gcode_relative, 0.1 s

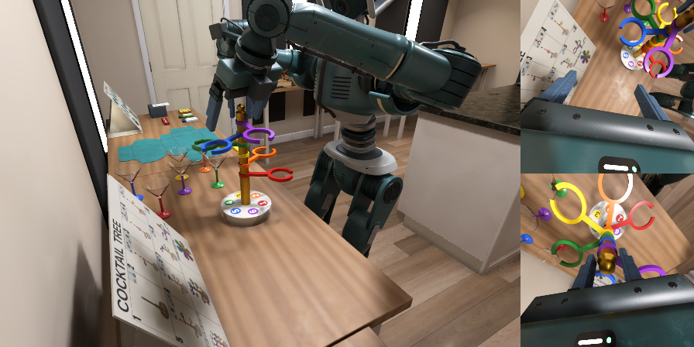R 433 0 340, 1 0 -100, -80 61 -1, 40. L 542 237 404, 13 -48 -87, -97 -26 0, 100. Base. Camera 741 766 566, -38 -80 -46, -90 44 -2

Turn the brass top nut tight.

T1 G91 G1 X0.0 Y0.0 Z0.0 A0.0 B0.0 C-0.2 S0.4
